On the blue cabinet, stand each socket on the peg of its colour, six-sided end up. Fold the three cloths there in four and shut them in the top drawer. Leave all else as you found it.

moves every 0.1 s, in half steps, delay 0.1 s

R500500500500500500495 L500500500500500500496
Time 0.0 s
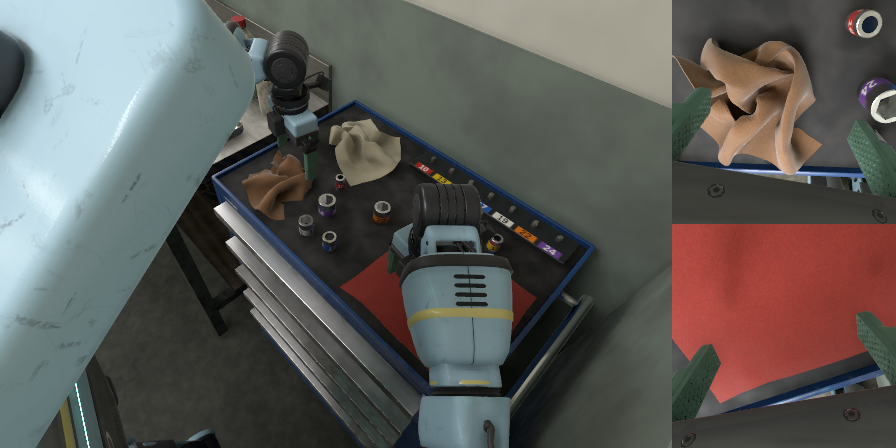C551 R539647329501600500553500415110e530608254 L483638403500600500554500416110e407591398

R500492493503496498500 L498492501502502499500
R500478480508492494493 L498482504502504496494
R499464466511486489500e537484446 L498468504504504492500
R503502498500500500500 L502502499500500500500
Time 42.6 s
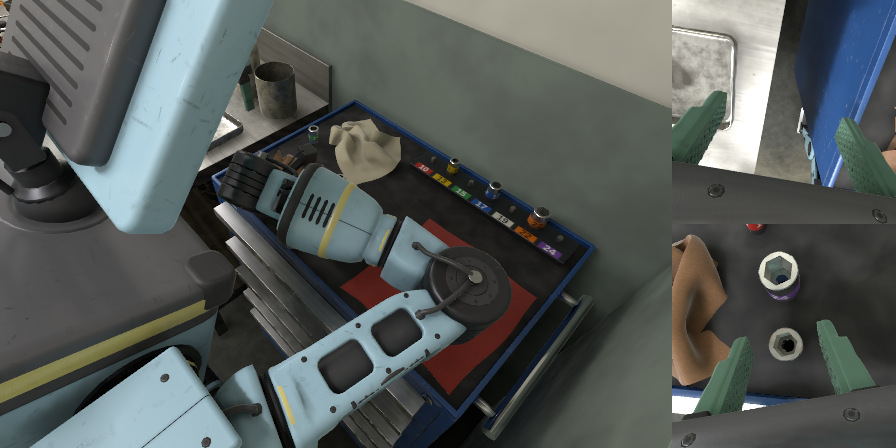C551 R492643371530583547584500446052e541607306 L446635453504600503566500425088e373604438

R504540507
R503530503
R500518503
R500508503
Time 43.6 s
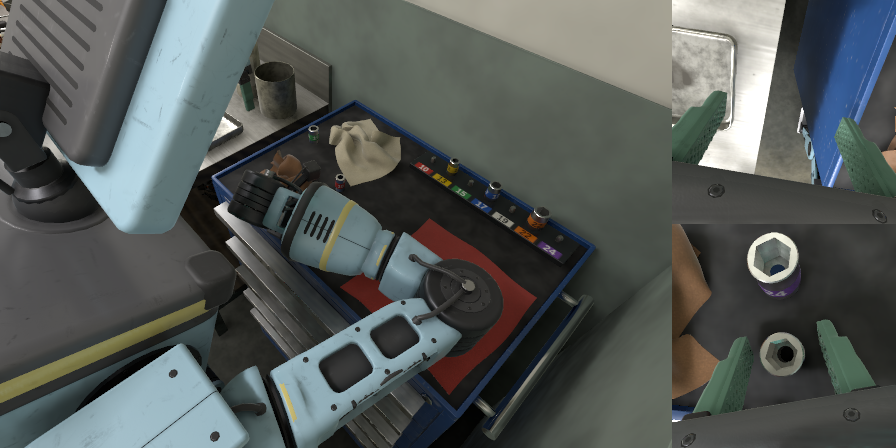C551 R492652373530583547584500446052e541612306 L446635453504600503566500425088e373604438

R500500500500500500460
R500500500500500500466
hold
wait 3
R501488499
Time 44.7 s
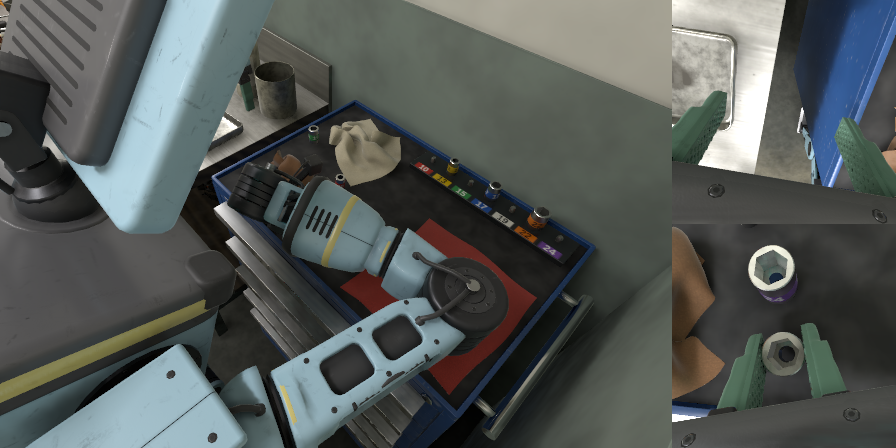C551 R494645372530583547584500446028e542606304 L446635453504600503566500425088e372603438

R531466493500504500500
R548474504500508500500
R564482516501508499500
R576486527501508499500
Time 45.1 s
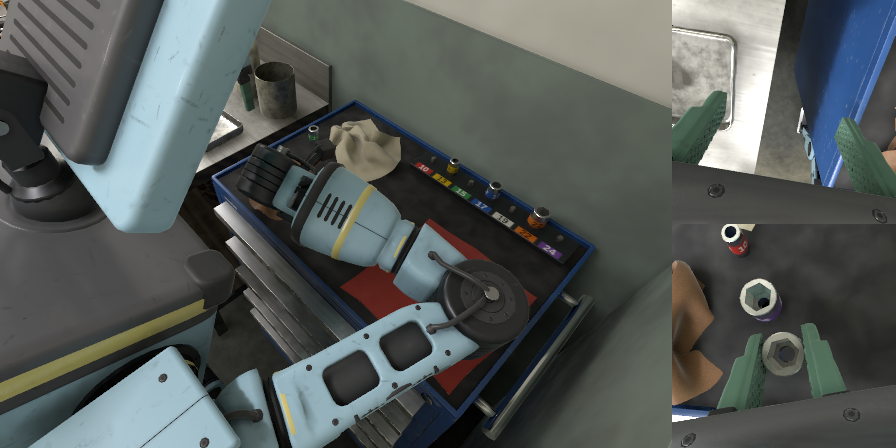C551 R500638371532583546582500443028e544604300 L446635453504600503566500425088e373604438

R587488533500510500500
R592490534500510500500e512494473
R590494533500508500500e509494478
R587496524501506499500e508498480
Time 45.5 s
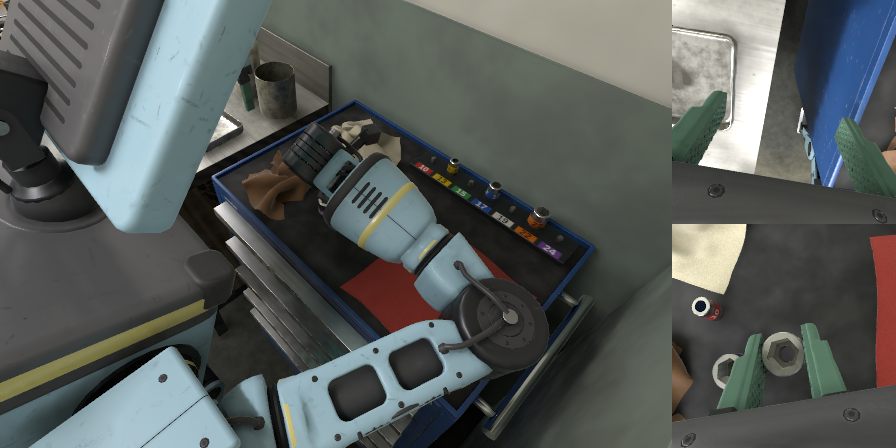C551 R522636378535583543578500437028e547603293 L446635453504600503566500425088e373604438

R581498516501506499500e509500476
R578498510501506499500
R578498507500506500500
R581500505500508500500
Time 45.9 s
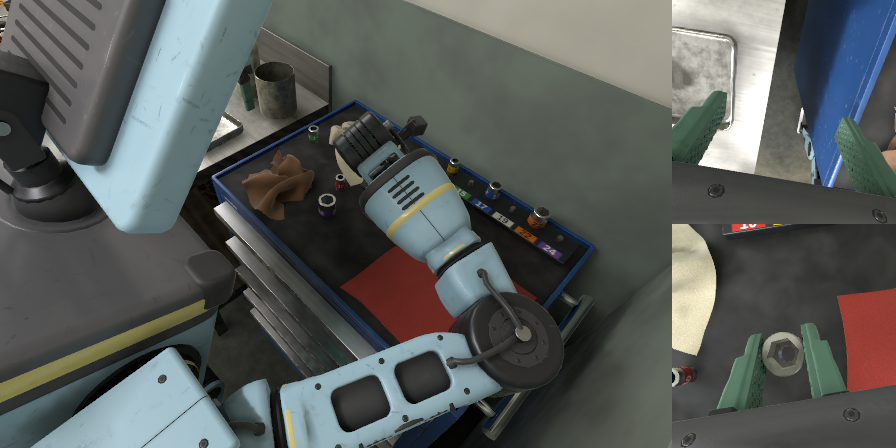C551 R540636382538583542575500433028e549603289 L446635453504600503566500425088e373604438

R581498502
R581498499501506499500
R583498499503508500500
R581500499500506500500e503496491
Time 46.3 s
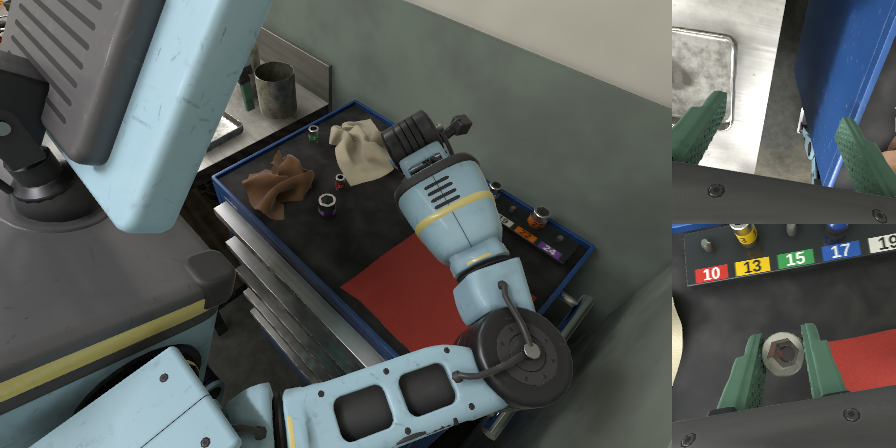C551 R558635382540583540571500430028e550604285 L446635453504600503566500425088e373604438

R581500499500506500500e501494493
R582498497e501498496
R583500493501504499500e501500496
R585506489
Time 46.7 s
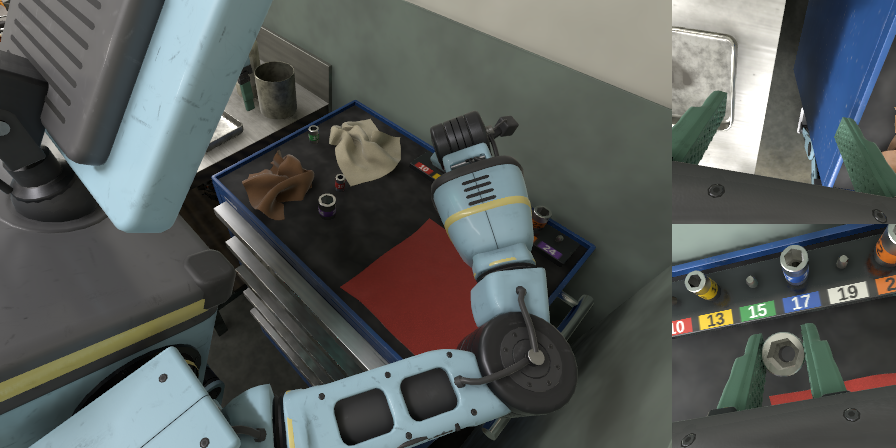C551 R576636381541583538568500427028e550604285 L446635453504600503566500425088e373604438

R585510489
R575518496
R560518507
R540518513
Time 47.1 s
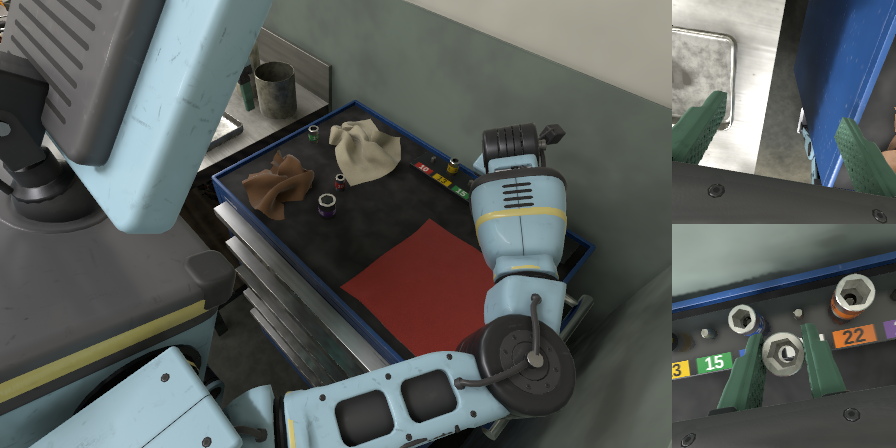C551 R594639380541583538568500426028e549606287 L446635453504600503566500425088e373604438

R525516515
R515514514
R509510511
hold
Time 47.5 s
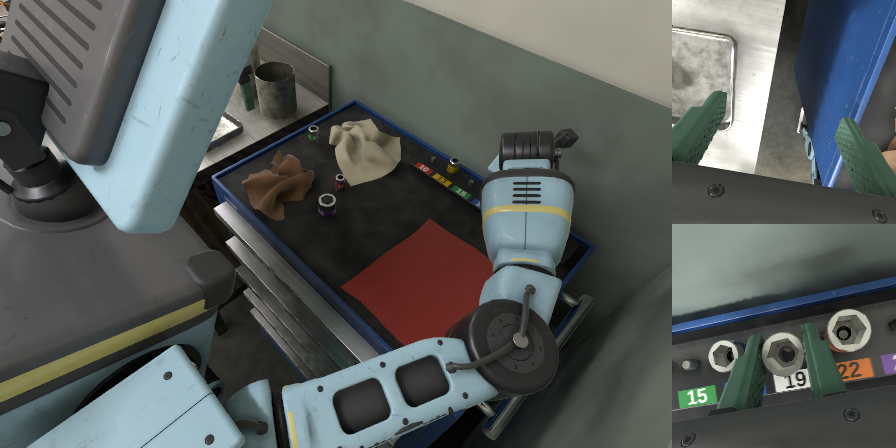C551 R599643382542583538568500426028e548607291 L446635453504600503566500425088e373604438

hold
hold
R501502501
R503504503
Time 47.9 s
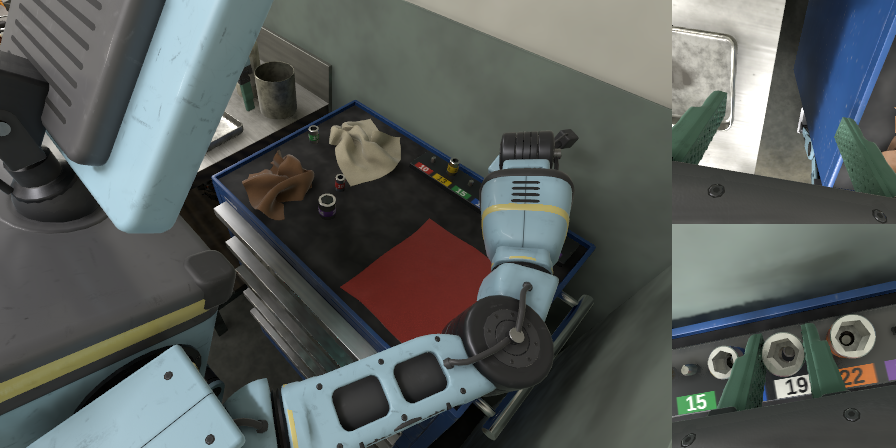C551 R600643383542582538568500426028e548607292 L446635453504600503566500425088e373604438

R502506504
R502508504
R500512503
R500514500
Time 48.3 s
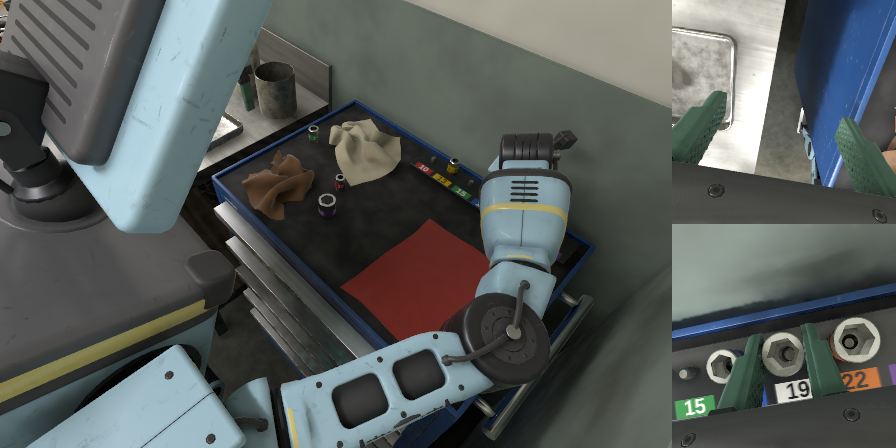C551 R600645384542583538568500426028e547608293 L446635453504600503566500425088e373604438

R500514500
R500514500
R500512500
R500508500
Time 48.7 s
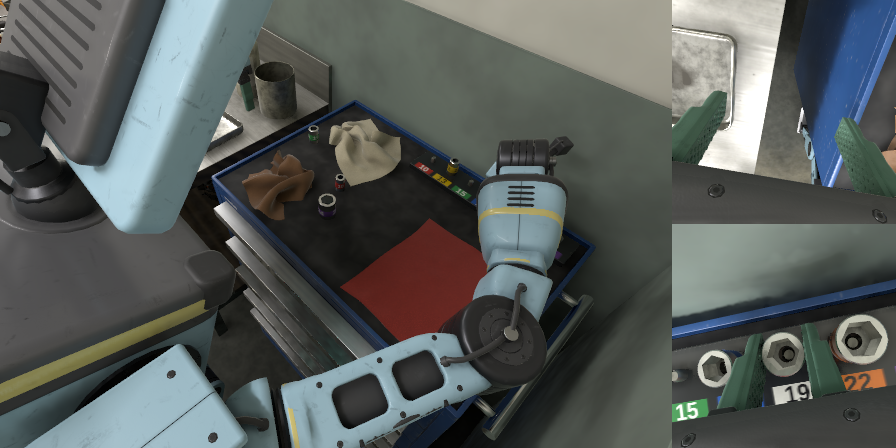C551 R600648384542583538568500426028e547610292 L446635453504600503566500425088e373604438

hold
hold
R500504500500500500510
R500504500500500500508
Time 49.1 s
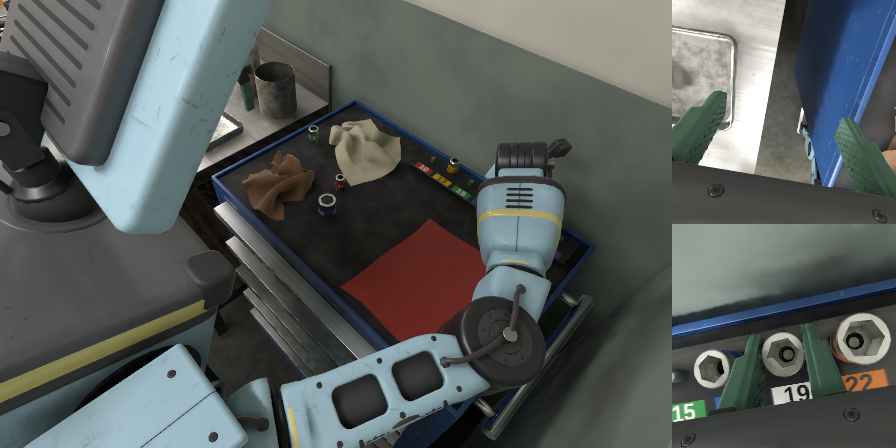C551 R600649384542582538568500427038e547610292 L446635453504600503566500425088e373604438

R500500500
hold
hold
hold
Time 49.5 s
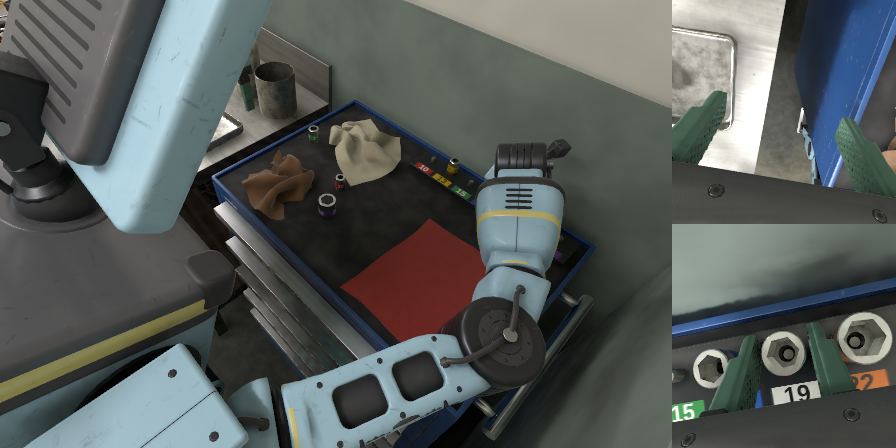C551 R600649384542582538568500426036e547610292 L446635453504600503566500425088e373604438

R496490496
R490480490
R484470485e509480478
R478464482500500500503
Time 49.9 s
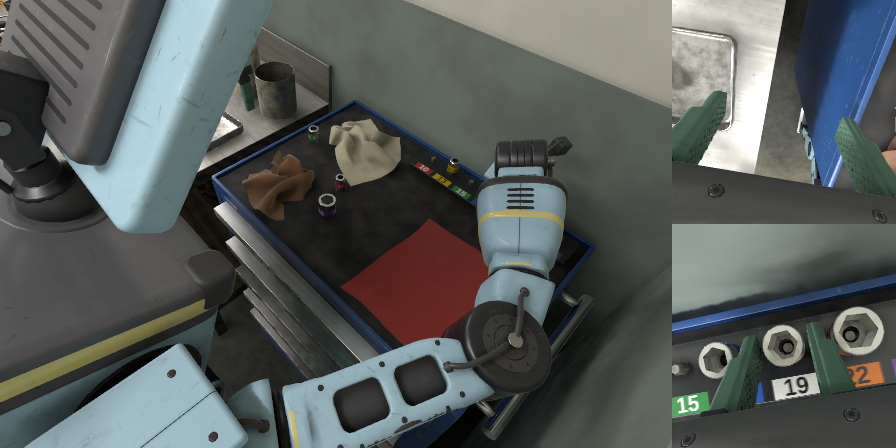C551 R599646382542582538568500426036e548609291 L446635453504600503566500425088e373604438

R467462485
R450468494499500501503
R434470506
R420474518500498500503
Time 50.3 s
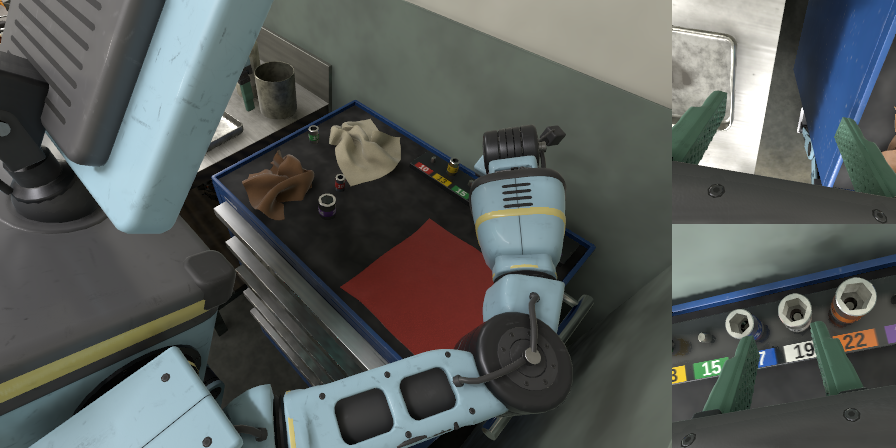C551 R587637381542582538568500426042e549604285 L446635453504600503566500425088e373604438

R416482522
R414488521e495488517
R417492515499496501500
R420496510499494501505
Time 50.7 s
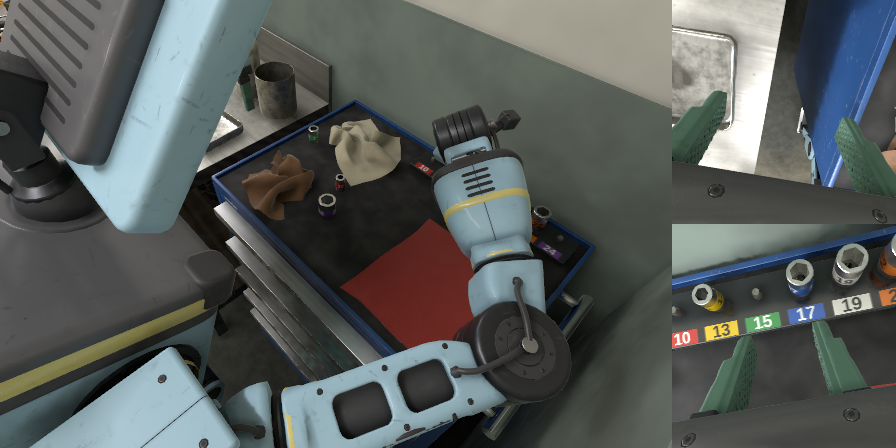C551 R569634385541582539569500428045e549602288 L446635453504600503566500425088e372604438

R420498507499492501500
R418498505500492500503
R419498504500492500500
R418498503499492501500
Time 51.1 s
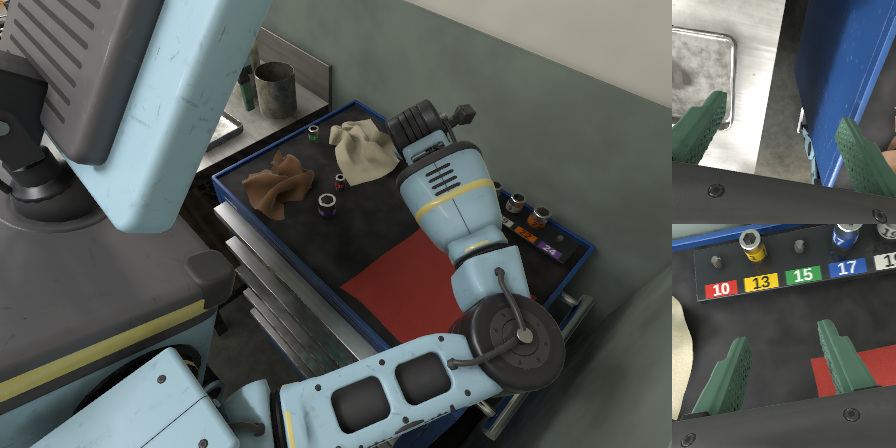C551 R551633386539582541573500432053e548603291 L446635453504600503566500425088e373604438

R418498503499492501500e494492519
R419500501500490500504e494490519
R419500498500490500500
R419500498500492500500
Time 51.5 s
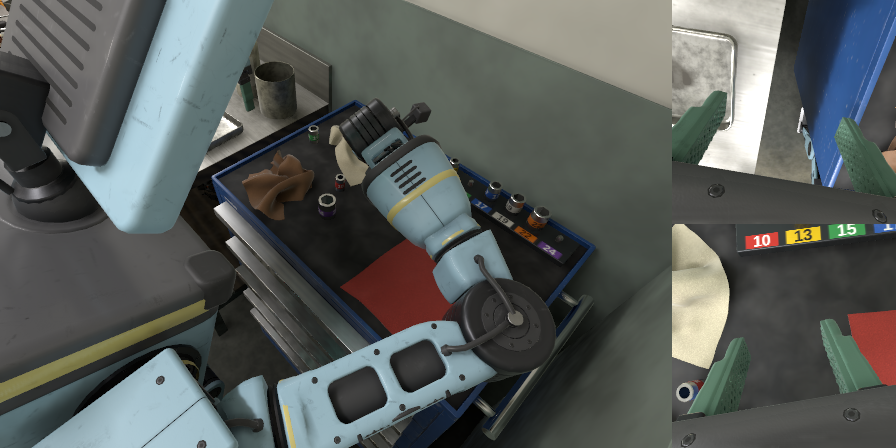C551 R533633387536582544578500437057e546602295 L446635453504600503566500425088e373604438

R422504495500492500500
R421510494499492501500
R422514493499492501500
R426516491500492500500e487502526
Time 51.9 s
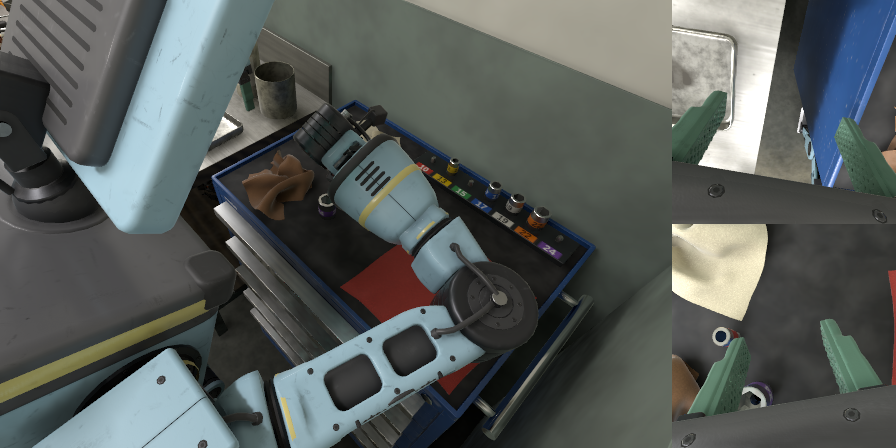C551 R515635386533582546581500442057e544603301 L446635453504600503566500425088e373604438

R435516491500494500500e487502523
R447514492500494500500e488504522
R462514494
R474510495499498501500
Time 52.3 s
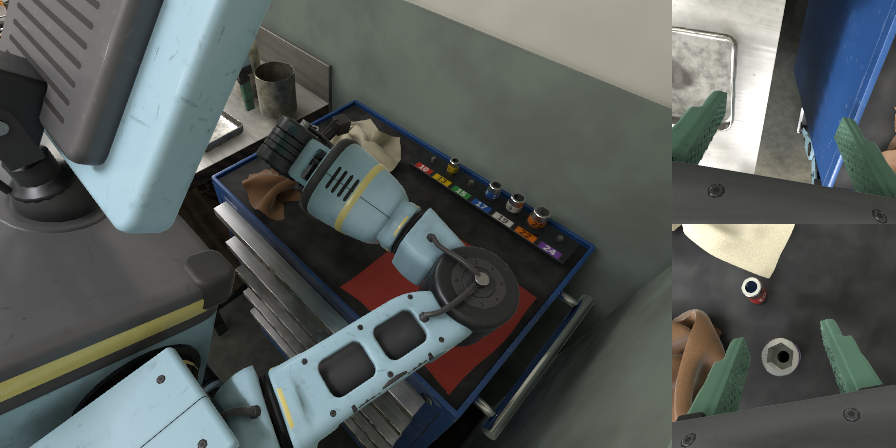C551 R503638384532582547583500445057e541603306 L446635453504600503566500425088e373604438

R486500498
hold
R500500500
hold
R501504501
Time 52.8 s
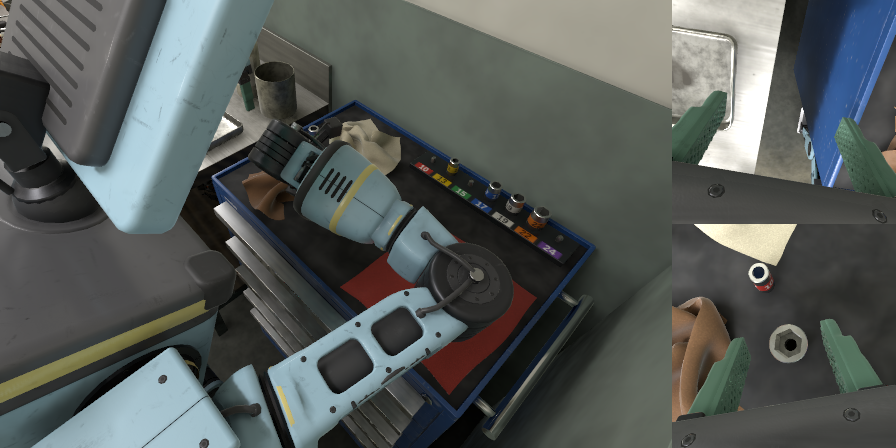C551 R501638384531583547584500445057e541604306 L446635453504600503566500425088e373604438

R503514503
R504526504
R506540505
R504548507
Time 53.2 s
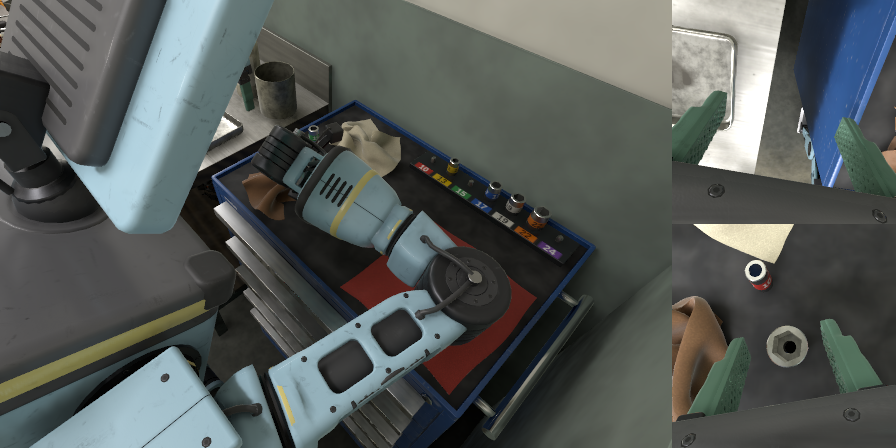C551 R502644384531583547584500445057e541607306 L446635453504600503566500425088e373604438

R503542506
R502530504
R501518501
hold
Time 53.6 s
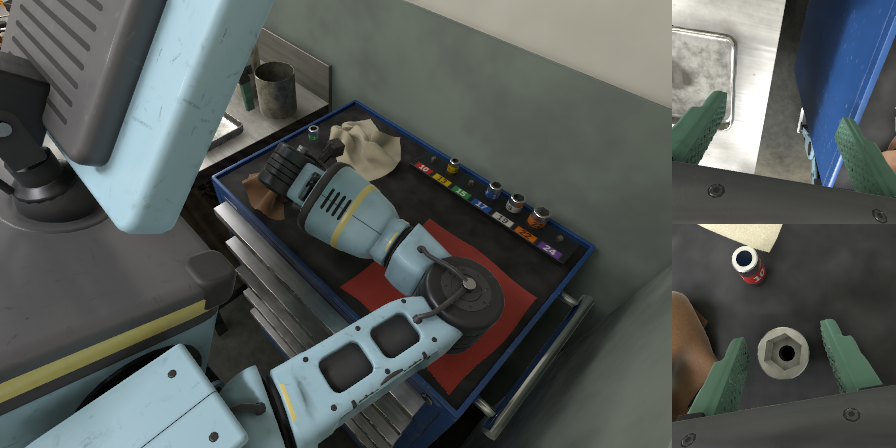C551 R503651385531583547584500445057e540611306 L446635453504600503566500425088e373604438

R500502500
hold
hold
hold
R500500500500500500460
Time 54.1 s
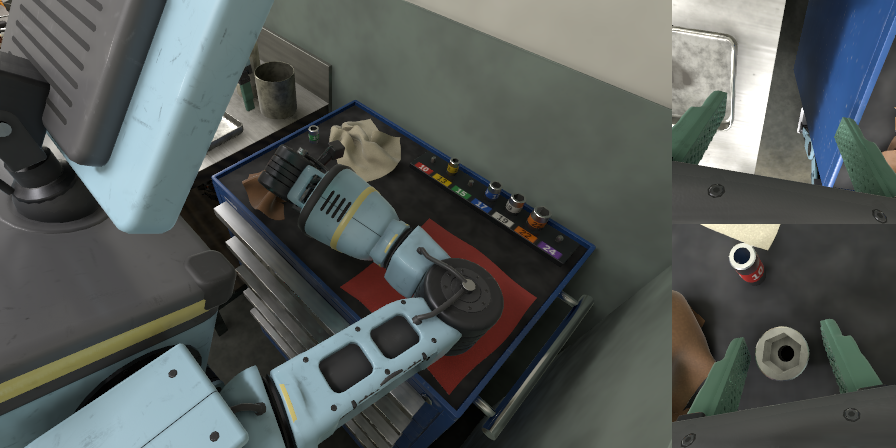C551 R503651385531583547584500445057e540612306 L446635453504600503566500425088e373604438

R500500500500500500460
R500500500500500500460
R500500500500500500465
hold
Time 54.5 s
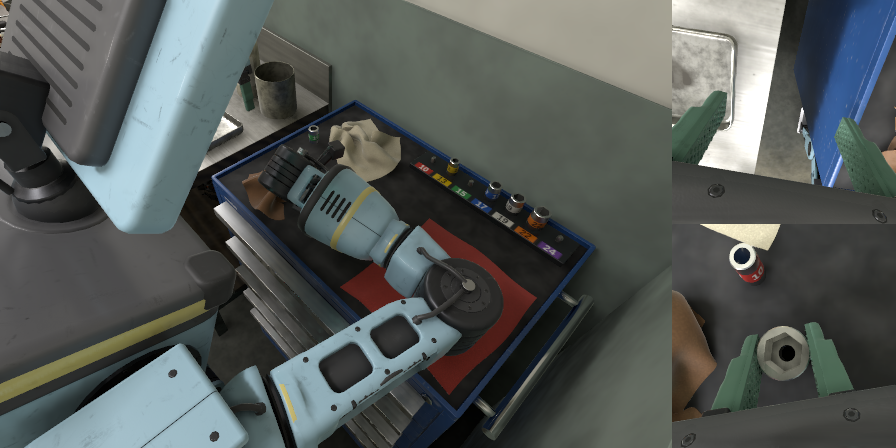C551 R503651385531583547584500445034e540612306 L446635453504600503566500425088e373604438

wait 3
R504488498e504486496
R506474497
R511458497
R518452495
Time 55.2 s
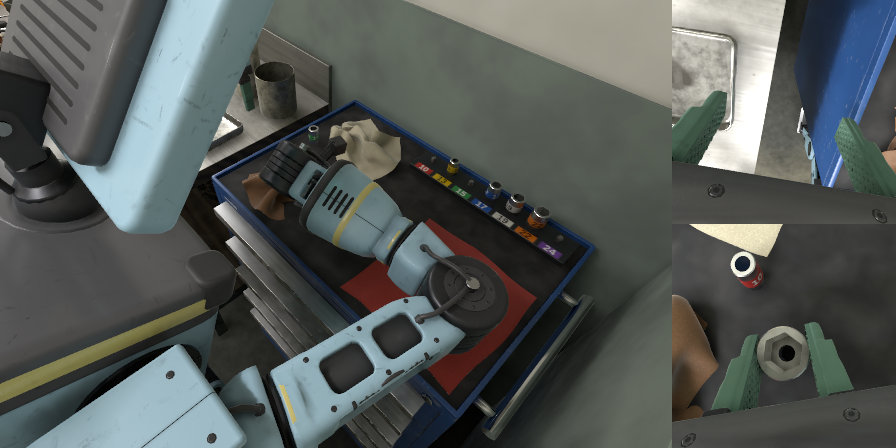C551 R504648385531583547584500445034e541609305 L446635453504600503566500425088e373604438

R532458495500502500500
R547468497501506499500
R564476502500510500500
R578480505500512500500
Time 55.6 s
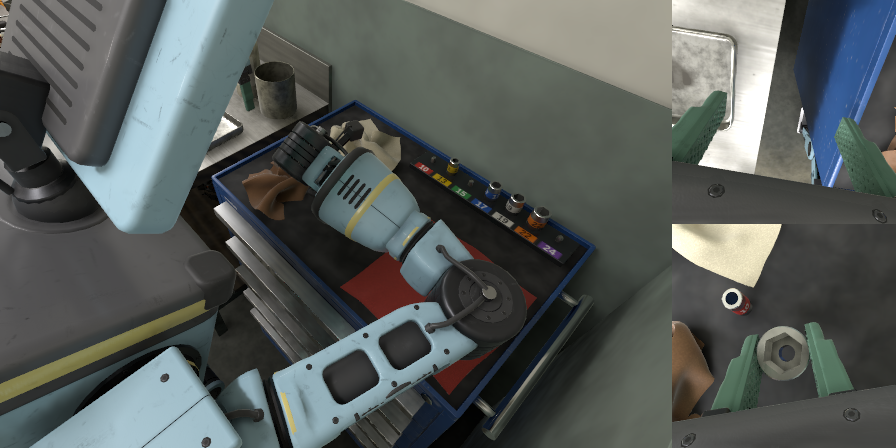C551 R512639384532583546582500443034e543605302 L446635453504600503566500425088e373604438

R588484509500510500500e515488467
R592486510501510499500e513488468
R592488507501510499500e511494474
R589492504500510500500e509498478
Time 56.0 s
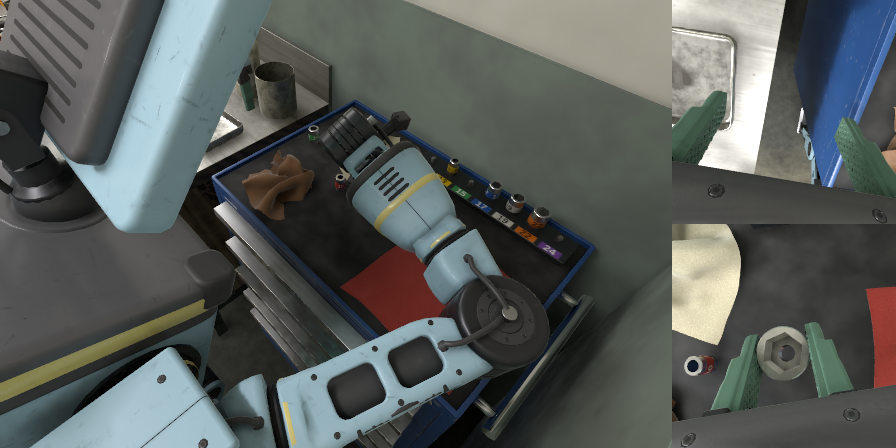C551 R534636386536583543577500436034e547603294 L446635453504600503566500425088e373604438

R588490500500512500500e508496480
R585490497501512499500e506496481
R583490496501512499500
R585492495500512500500
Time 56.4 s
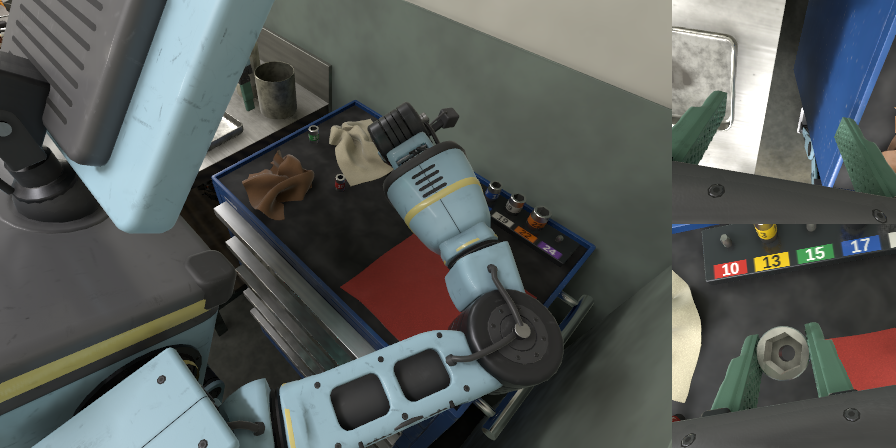C551 R551635386540582540571500430034e548602291 L446635453504600503566500425088e373604438

R585492492500512500500
R585494489501512499500
R583494485501512499500
R580496482500510500500
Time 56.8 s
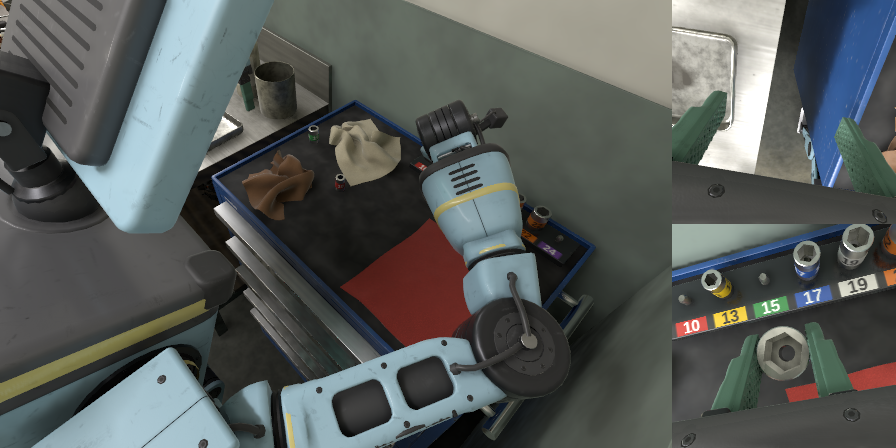C551 R572633383544583536564500423034e549602288 L446635453504600503566500425088e373604438

R577496476500510500500e504494487
R575498469500510500500e505492483
R574498462501510499500e506496479
R574500460501508499500
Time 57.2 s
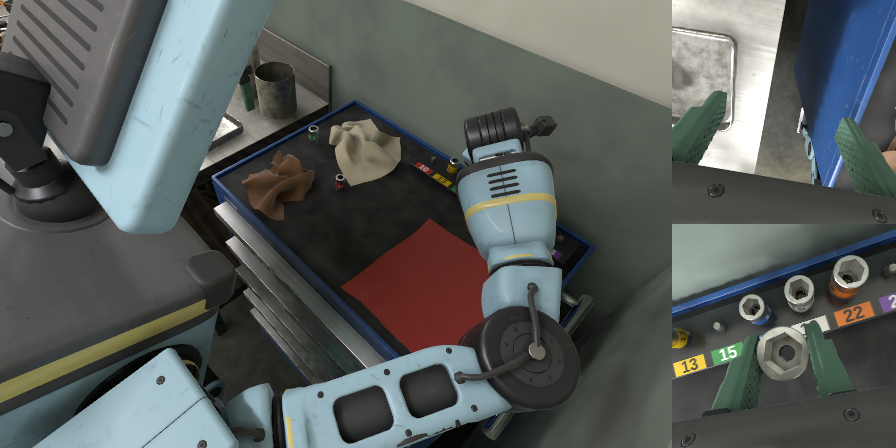C551 R589633376546583533558500418034e550602284 L446635453504600503566500425088e373604438

R575500455500508500500
R572502455500508500500
R571504460500506500500
R568508465500506500500
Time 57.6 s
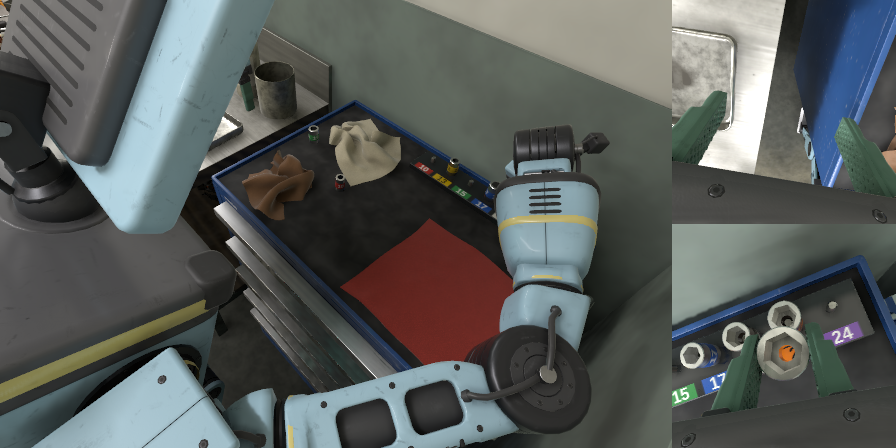C551 R606634367547583530554500416034e551603280 L446635453504600503566500425088e373604438

R561524475
R555538486
R535534497500500497500
R514522505e497504509
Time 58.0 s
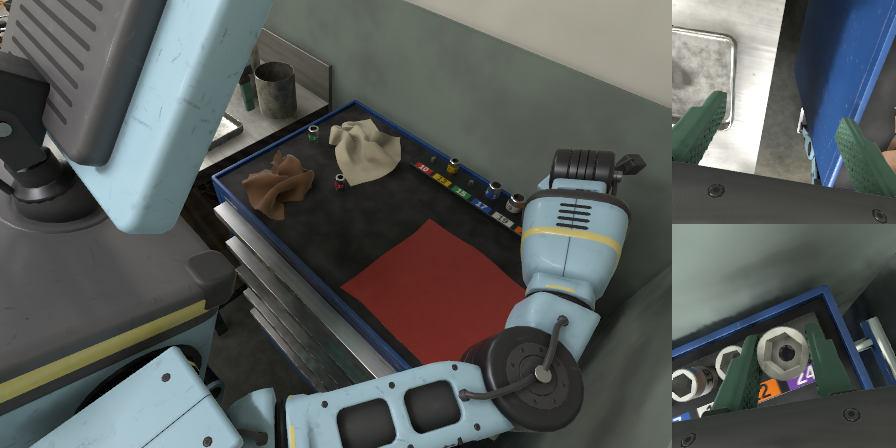C551 R617641363548583529552500415034e550606282 L446635453504600503566500425088e373604438

R503510506e499498504
R500504503
hold
hold
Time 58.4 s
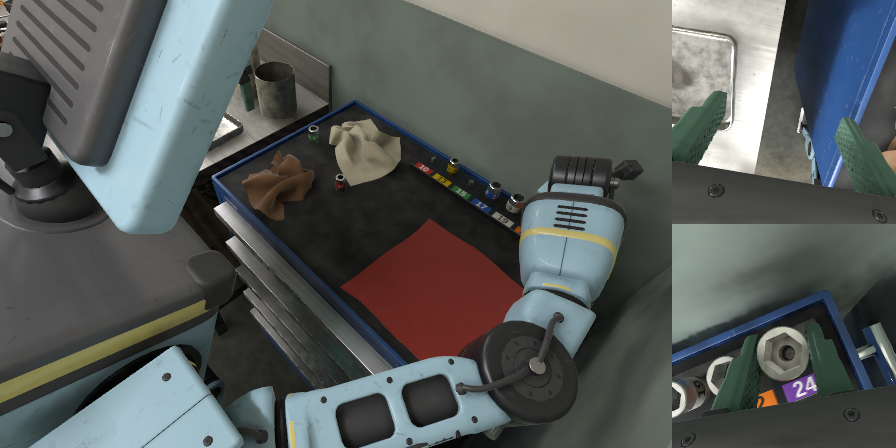C551 R618643364548582529552500415034e550606283 L446635453504600503566500425088e373604438

hold
R499500499
R499502499
R500504500
R500506500
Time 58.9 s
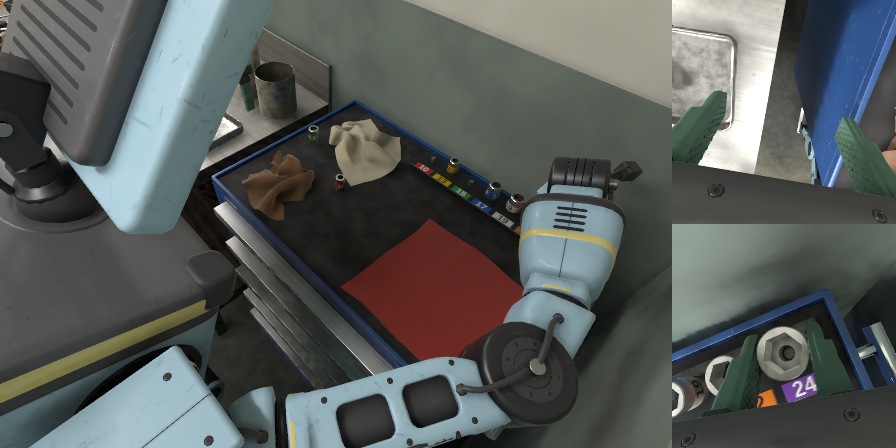C551 R618643364548582529552500415034e550606283 L446635453504600503566500425088e373604438

R500510500
R500512500
R500514500
R497514500
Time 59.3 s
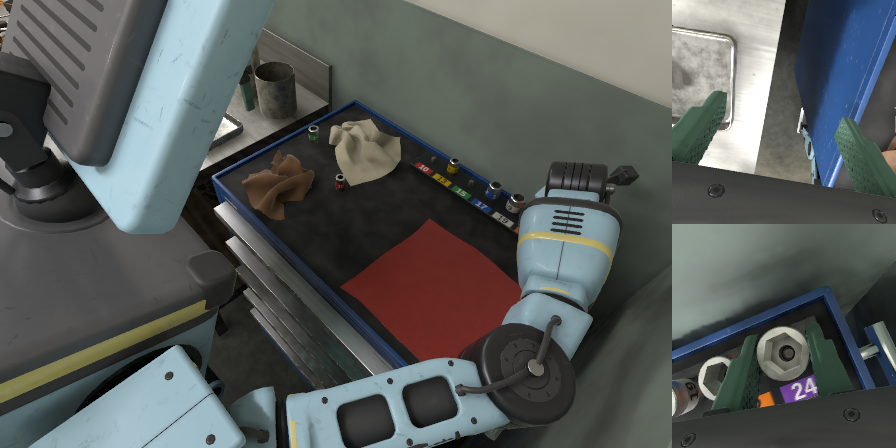C551 R618646364548582529552500415034e550607283 L446635453504600503566500425088e373604438

R497512500
R500506500
R500502500
hold
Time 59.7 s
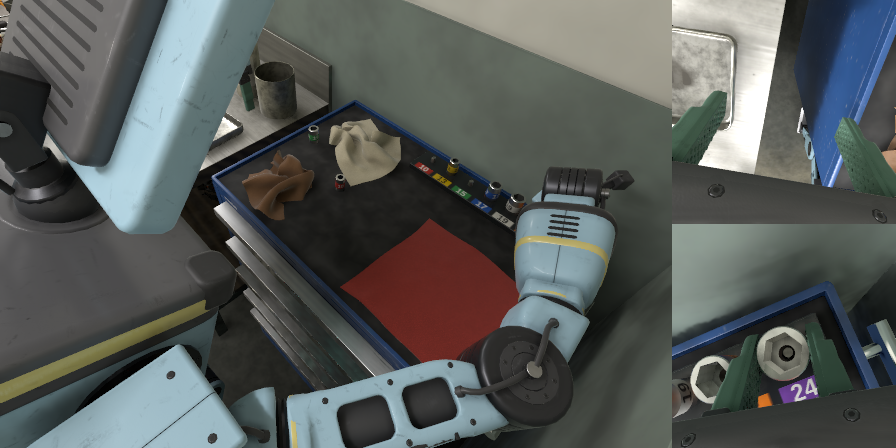C551 R618648364549582529552500415034e550608283 L446635453504600503566500425088e373604438

hold
R500502500501500501510
hold
R500502500500500500500
hold
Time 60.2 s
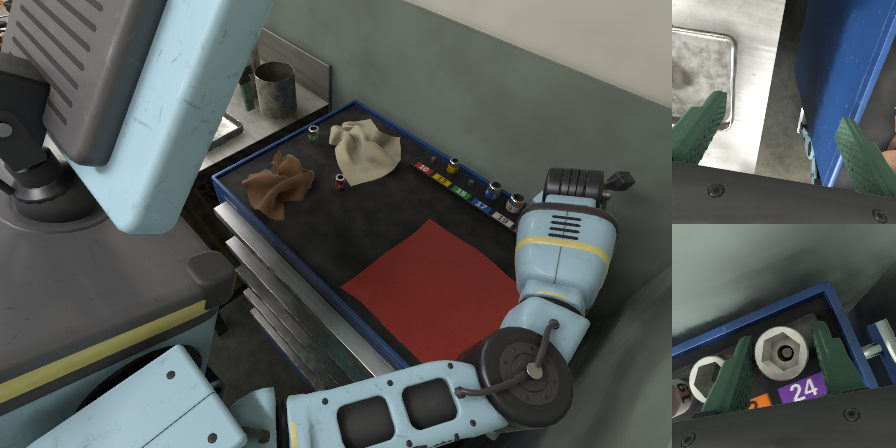C551 R618648364548582530552500415044e550608283 L446635453504600503566500425088e373604438

L499500501
hold
hold
hold
R497490500 L500500500
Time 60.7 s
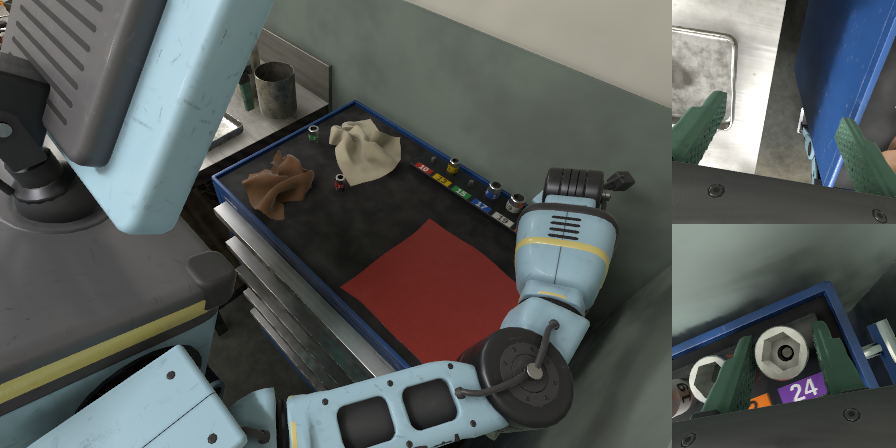C551 R618648364548582530552500415044e550608283 L446635453504600503566500425088e372604438

R493476496
R489462495
R484456493
R472460501500498500500
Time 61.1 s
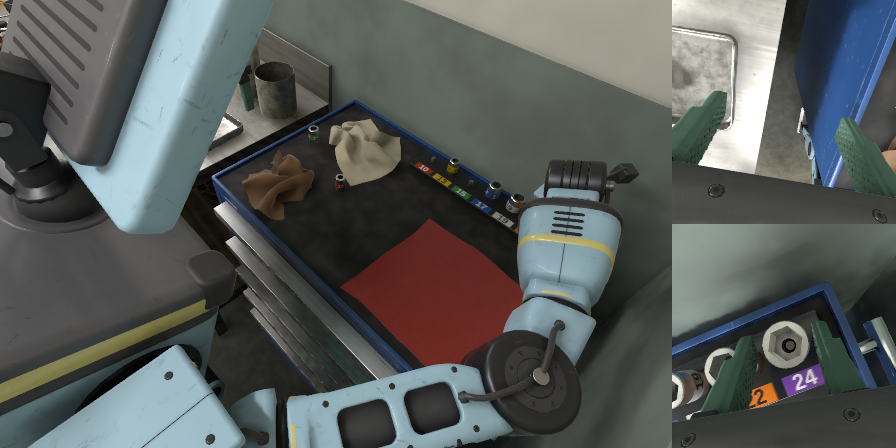C551 R615641363548582530552500415044e551606280 L446635453504600503566500425088e372604438

R459466511500494500500
R446472526499492501500e499484499
R432476540499494501500e496482513
R422480551500494500500e495486523
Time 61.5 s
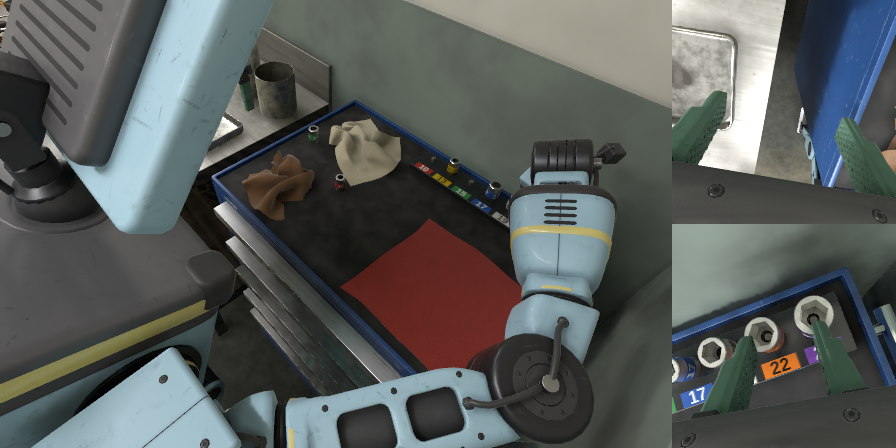C551 R603634368547583532556500417044e551602280 L446635453504600503566500425088e372604438

R420486553500492500500
R421490552500490500500
R425496548500488500500
R426500546500484500500
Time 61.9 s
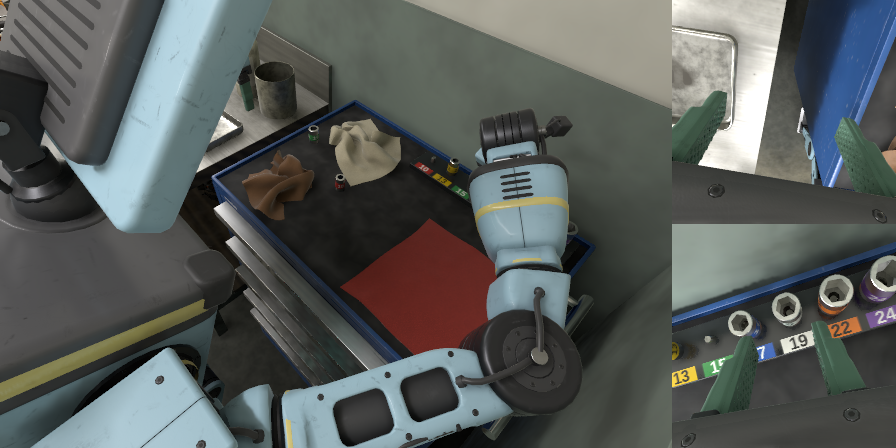C551 R586632380545582535562500421044e549602286 L446635453504600503566500425088e372604438

R426500543500480500497
R426500543500478500500e494496519
R426500543500478500500
R426500543500478500500
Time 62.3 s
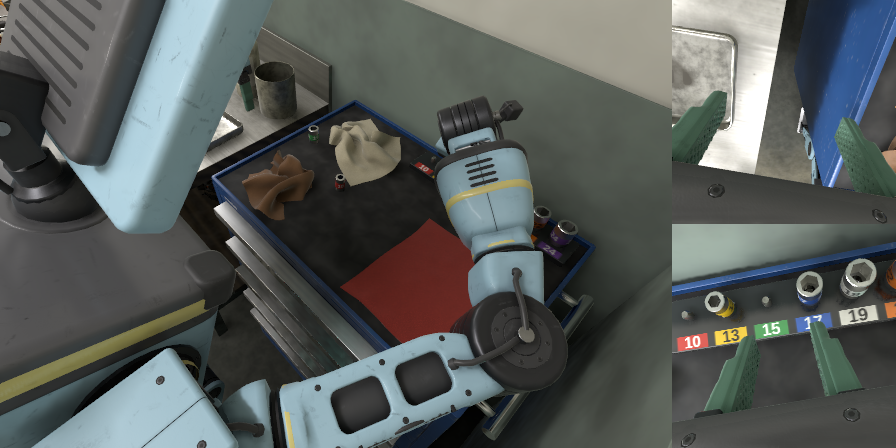C551 R570632389539582542573500432041e548601291 L446635453504600503566500425088e372604438

R426500543501478501500
R426500543501478501500
R426500543501478499500e487496532
R426500543501478499500
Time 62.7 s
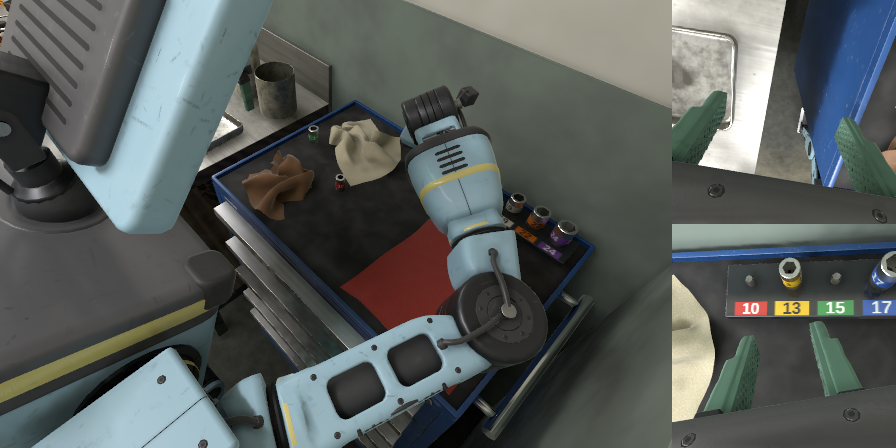C551 R554632399532582548584500445041e545602298 L446635453504600503566500425088e372604438

R428498545500478500500
R429498546500478500500
R429500546500478500500
R429502549501478501500e474498542
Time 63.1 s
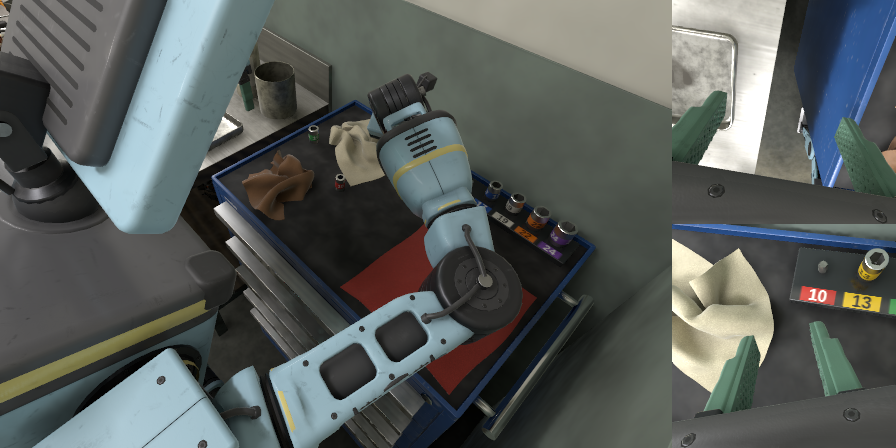C551 R540632408524582552591500458041e542602304 L446635453504600503566500425088e372604438

R431502550503478500500e473498540
R432504549503476500500e470502543
R432506549500476500500e467504541
R434508550500478500500e463504542
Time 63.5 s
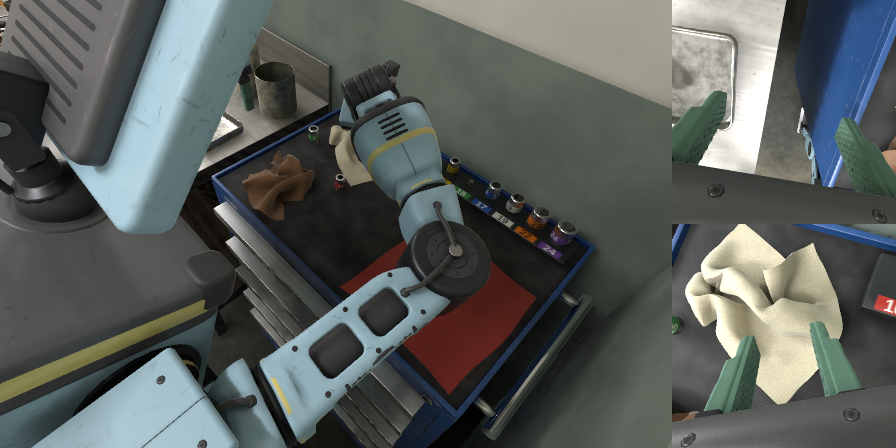C551 R523632421513581557597500477041e534602316 L446635453504600503566500425088e372604438

R432512552503478500500e462508544
R432512552503478500500e459508544
R434514550501478499500e455508542
R436512550501478499500e449508543
